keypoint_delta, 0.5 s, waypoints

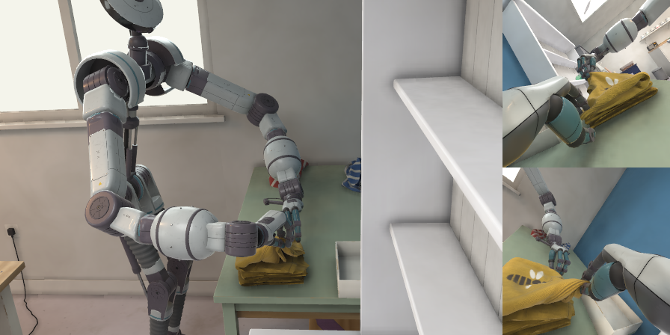R 41 748 1352, 32 84 44, 49 -55 68, 0, tips 23 53 153, 31 70 156, 4 59 154. L 84 861 1567, 1 72 -69, -3 69 72, 41, tips 22 -27 153, 30 -88 155, 6 -89 154. Base. Camera 1685, -2 35 94, 100 7 0

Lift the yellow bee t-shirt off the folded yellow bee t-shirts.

R501500499500499502500499502t502530486i498478491m502492495 L500502496500497497500503503t500498500i500503500m500502500 B500500500
